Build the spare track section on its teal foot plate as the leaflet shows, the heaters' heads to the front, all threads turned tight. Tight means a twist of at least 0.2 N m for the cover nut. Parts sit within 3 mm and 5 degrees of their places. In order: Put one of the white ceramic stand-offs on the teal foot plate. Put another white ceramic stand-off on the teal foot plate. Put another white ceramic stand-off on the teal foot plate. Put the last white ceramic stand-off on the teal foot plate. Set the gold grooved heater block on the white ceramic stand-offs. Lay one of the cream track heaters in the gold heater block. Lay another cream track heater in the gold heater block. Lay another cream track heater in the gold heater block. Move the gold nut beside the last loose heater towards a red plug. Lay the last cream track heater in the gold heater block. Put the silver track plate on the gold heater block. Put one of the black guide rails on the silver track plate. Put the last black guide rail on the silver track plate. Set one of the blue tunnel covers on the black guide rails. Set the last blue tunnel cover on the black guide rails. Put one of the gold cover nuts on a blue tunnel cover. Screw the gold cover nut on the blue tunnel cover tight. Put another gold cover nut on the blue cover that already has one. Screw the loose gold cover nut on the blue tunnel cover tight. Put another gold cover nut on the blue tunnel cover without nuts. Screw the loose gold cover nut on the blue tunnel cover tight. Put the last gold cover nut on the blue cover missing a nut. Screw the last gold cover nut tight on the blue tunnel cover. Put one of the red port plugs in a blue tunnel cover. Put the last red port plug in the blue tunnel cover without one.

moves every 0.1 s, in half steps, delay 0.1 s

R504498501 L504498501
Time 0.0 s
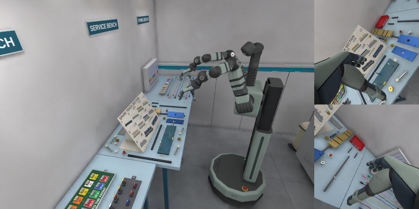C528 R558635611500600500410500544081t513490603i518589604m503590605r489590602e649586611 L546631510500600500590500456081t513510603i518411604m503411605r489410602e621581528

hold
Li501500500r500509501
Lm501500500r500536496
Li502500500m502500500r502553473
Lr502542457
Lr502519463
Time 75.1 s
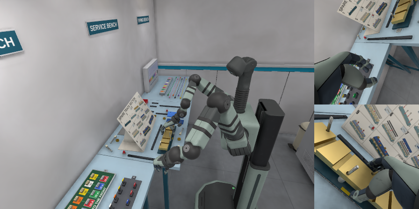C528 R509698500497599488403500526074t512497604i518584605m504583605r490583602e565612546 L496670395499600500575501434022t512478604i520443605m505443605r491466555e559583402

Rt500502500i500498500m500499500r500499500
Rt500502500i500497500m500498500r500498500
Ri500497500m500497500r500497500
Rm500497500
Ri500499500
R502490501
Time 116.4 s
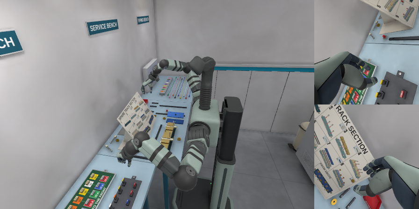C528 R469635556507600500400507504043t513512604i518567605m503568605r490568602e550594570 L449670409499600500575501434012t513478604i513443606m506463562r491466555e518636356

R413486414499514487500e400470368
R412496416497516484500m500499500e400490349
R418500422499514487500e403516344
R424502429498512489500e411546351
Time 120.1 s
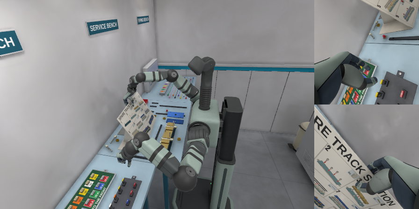C528 R442648526524597495405525521020t513521605i518553606m503555605r490554603e521597535 L449670409499600500575501434012t513478604i513443606m506463562r491466555e519636356

Rt500505500i500493500m500494500r500494499
Rt500505500i500493499m500494500r500494499
Rt499505500m500494500r500494500
Rt499505500m500494500
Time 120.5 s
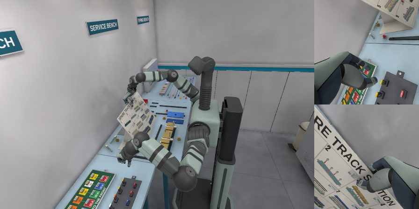C528 R442648526524597495405525521005t513528605i518544606m503547606r490546602e521597535 L449670409499600500575501434012t513478604i513443606m506463562r491466555e519636356

Rt500505500i499499500
Rt501506498i499497499m500499499
Rt502516494i499490496m500497497r500497498
Rt503524488i499485492m501493495r500495497
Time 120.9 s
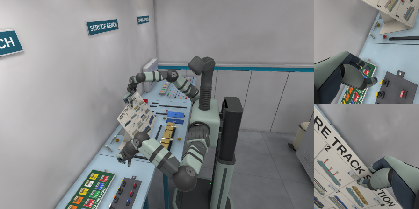C528 R442648526524597495405525521000t513531604i518543605m503544605r490544603e521597535 L449670409499600500575501434012t513478604i513443606m506463562r491466555e519636356

R502498501499500502500t503526487i498484492e508490495
Ri498483492m501492496r501495498e514484490
R508496501
R518490496
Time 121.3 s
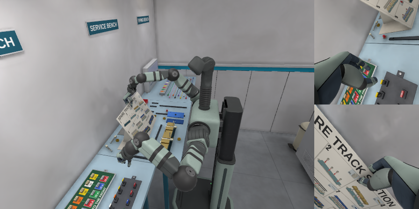C528 R443647526524597495405525521000t513532604i518542605m505543605r489543602e524595534 L449670409499600500575501434012t513478604i513443606m506463562r491466555e519636356

R530484494e523480502
R537482493e530476505
R539480493e527478508
R539482493
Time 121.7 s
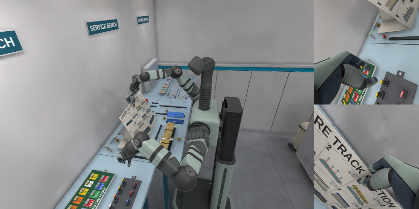C528 R448645525524597495405524521000t513532604i518542605m505542605r489543602e529591535 L449670409499600500575501434012t513478604i513443606m506463562r491466555e519636356

R539482493500498500500
R538480495
R534472494
R522458498
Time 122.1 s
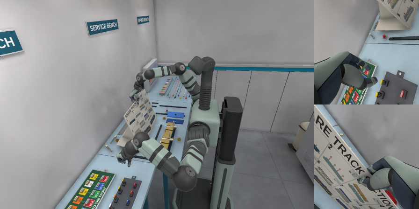C528 R456641523524597495405524520000t513532604i518542605m505542605r490542602e535586538 L449670409499600500575501434012t513478604i513443606m506463562r491466555e519636356

R512446502t503526487m499494497
R511444515
R518450530
R529460547500502500500
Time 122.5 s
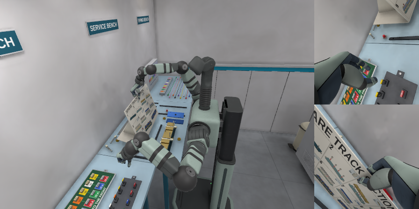C528 R459629526524597495405524520000t514532604i518542605m504542605r490541601e540583535 L449670409499600500575501434012t513478604i513443606m506463562r491466555e519636356

R537472561
R539478566
R541480569
R541480569501502498500t502526487m500495498
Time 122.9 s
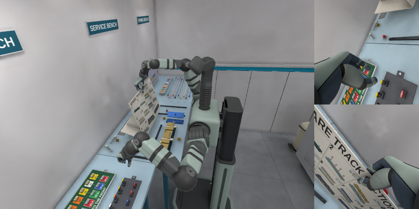C528 R466625538524597494405524521000t514532604i518542605m504542605r490541601e546581540 L449670409499600500575501434012t513478604i513443606m506463562r491466555e519636356

R542482571
R543482574500502500500
R546484577
R547486580500502500500
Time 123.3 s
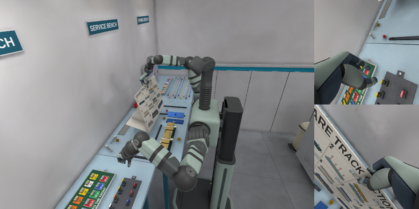C528 R476621555524597494406525522000t513532604i518542605m503542605r490541602e556579547 L449670409499600500575501434012t513478604i513443606m506463562r491466555e519636356

R547486580
R547486580e521504523
R547486580500502500500e514508526
R545486579e506508524
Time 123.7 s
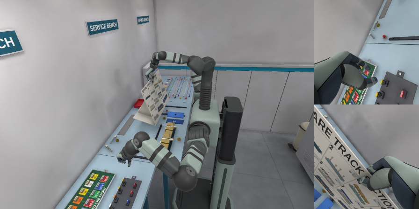C528 R485619571524597494406524523000t513532604i518542605m503542605r490541601e561580552 L449670409499600500575501434012t513478604i513443606m506463562r491466555e519636356

R545486579501502498500e503510516
R547486580e500508511
R548486578e497508507
R546486577500502500500
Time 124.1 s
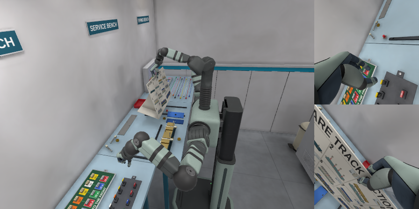C528 R494616588524597493406525524000t513532604i518542605m503542605r490541601e563581556 L449670409499600500575501434012t513478604i513443606m506463562r491466555e519636356

R546486577t501526487i497482491m501496498
R546486577503502499500
R544488576
R537488565500502500500
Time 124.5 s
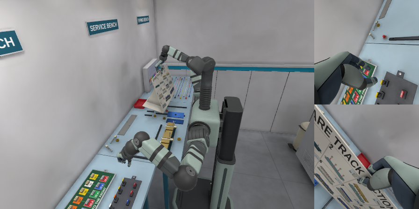C528 R504613605524597493406525525000t513532604i518542605m504542605r490541602e561582558 L449670409499600500575501434012t513478604i513443606m506463562r491466555e519636356

R532490551
R519494529
hold
hold
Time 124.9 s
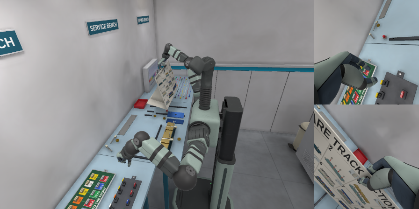C528 R509612615524597493407525526000t513532604i518542605m504542605r490541601e558585560 L449670409499600500575501434012t513478604i513443606m506463562r491466555e519636356

hold
hold
hold
R503498497
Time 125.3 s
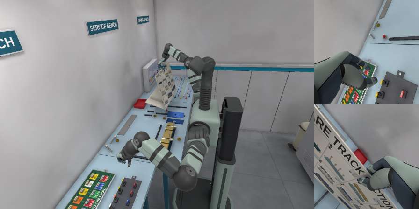C528 R509612614524597493407525526000t513532604i518542605m504542605r490541602e558584560 L449670409499600500575501434012t513478604i513443606m506463562r491466555e519636356

hold
hold
hold
R501498498 L498484506500496500500t500503500i500498500
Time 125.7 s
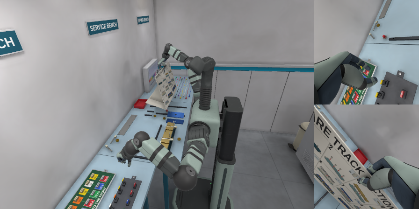C528 R509612614524597493407525526000t513532604i518542605m504542605r490541602e558584560 L449670409499600500575501434012t513478604i513443606m506463562r491466555e519636356

L489474517501490498500
L470490546503474497500t500502500e469458525
R504498501 L452516572506460496500
L439534588508452496500
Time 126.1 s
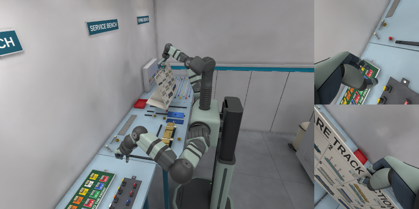C528 R509612614524597493407525526000t513532604i518542605m504542605r490541602e558585560 L443668419501600502586500449016t513481604i513441606m506463562r491466555e512627361

L433538592507448498500
L433538594509446499500
L434538595511444500500
L434538595510444502500
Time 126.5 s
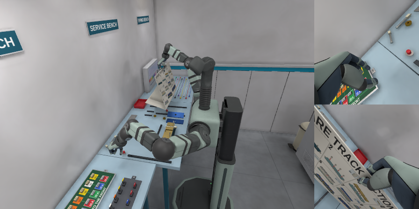C528 R508612614524597493407525526000t513532604i518542605m504542605r490541602e558584560 L429676437502600508598500481016t513480604i513441606m506463562r491466555e500617375

L434536595510446502500
L434536595510446502500
L435538593509446504500
L438536590509448505500
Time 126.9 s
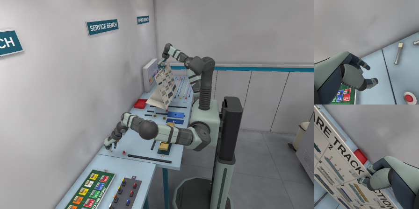C528 R509612614524597493407525526000t513532604i518542605m504542605r490541602e558584560 L414685459497599515598500522016t513480604i513441606m506463562r491466555e484614404

L442534585509450505500
L456528567507460505500e496548642
L471518544503474503500e508540610
L477510532503480503500e511544590
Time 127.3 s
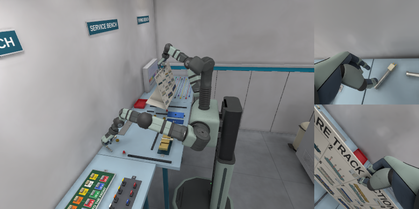C528 R509612615524597493407525526000t513532604i518542605m504542605r490541602e558584560 L402692476489598518585500553016t513481604i513441606m506463562r491466555e478624437

L478514526503480503500e516562589
L478516526503480503500e524582596
L485520524503486503500
L490522522502490505500
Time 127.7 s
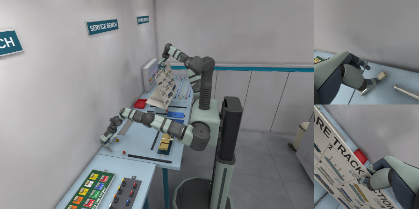C528 R509612614524597493407525526000t513532604i518542605m504542605r490541602e559584560 L397696483485597518577499564016t513481604i513441606m506463562r491466555e482636457

L496518511
hold
hold
hold
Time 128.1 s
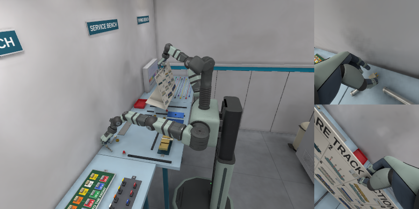C528 R509612614524597493407525526000t513532604i518542605m504542605r490541602e559584560 L396699486483597518575500567016t513481604i513441606m506463562r491466555e485648465

hold
hold
L506510489
L509520486e495494490
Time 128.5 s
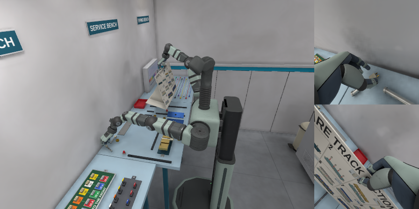C528 R509612615524597493407525526000t513532604i518542605m504542605r490541602e559584560 L395699486483597518575500567016t513481604i513441606m506463562r491466555e485648465

L509524488e492496493
L507520492e498504495
L507514494e498508499
Ri497481490r500498499 Le500504500
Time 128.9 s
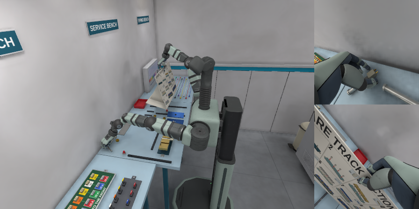C528 R509612614524597493407525526000t513532604i518542605m504542605r490541602e559584560 L396705484483597518575500567016t513481604i513441606m506463562r491466555e484648463

hold
hold
hold
hold
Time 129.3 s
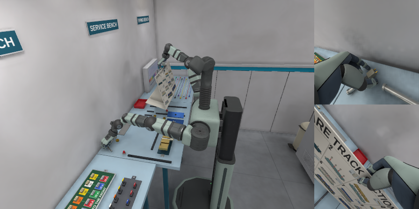C528 R509612614524597493407525526000t513532604i518542605m504542605r489541602e559584560 L396705484483597519575500567016t513481604i513441606m506463562r491466555e484647463

Lt500496500i500504500
Lt500495500i500506500
Lt500495500i500506500
Lt500495500i500506500
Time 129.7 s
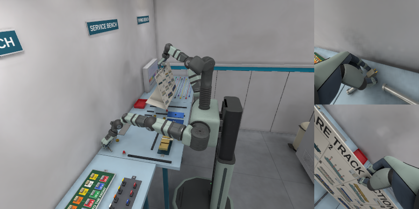C528 R509612614524597493407525526000t513532604i518542605m504542605r489541602e559584560 L396705484483597519575500567010t513477604i513446606m506463562r491466555e484647463

Li501506500
Lt500496500i501506500
Lt499495500i500506500
Lt500492498i501508497
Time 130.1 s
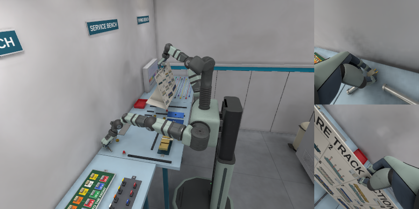C528 R509612614524597493407525526000t513532604i518542605m504542605r489541602e558584560 L396704484483597518575500567005t513475605i514451606m506463562r491466555e484647463

Lt501485495i502515493m500500497r500500498
Lt502478491i504521489
L504490495m500500497r500500498
L504466495t502478491i504521490m500500497r500500498
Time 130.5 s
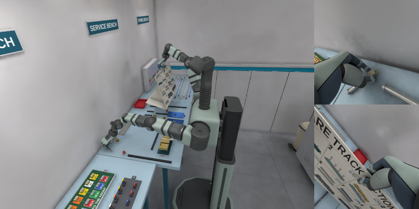C528 R509612614524597493407525526000t513532604i518542605m504542605r489541602e558584560 L396704484483597518575500567003t513473604i514452605m506463559r491466553e484647463

L509456488501506498500t501484495i502515494r500500498
L518460487499518497500t501490497i501510496m500500497r500500498e482412446
L523464489498526499500r500500498
L527466491498530499500m500500498r500500498
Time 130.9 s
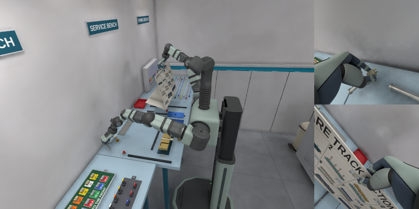C528 R509612614524597493407525526000t513532604i518542605m504542605r489541602e558584560 L398696483486597519582500558003t512473604i513452605m506463556r491466551e481631453

L533472491497540497500m500500498r500500498
L543478488495554496500
L548482486495562496500m500500498r500499498
L551482485494566498500t502488496i502513496m500499498
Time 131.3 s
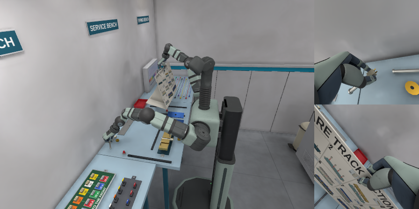C528 R509612615524597493407525526000t513532604i518542605m504542605r489541602e558584560 L406691482494598519596500529003t513473604i513452605m506463554r491466549e481619440

L551482483494566498500t502487496
Rt501526487m499497498r501497499 L551480485494564498500t502488497r500499499
L550482487494564500500t501487496i502514495
L548482486496564500500t501490497i502511496r500499499
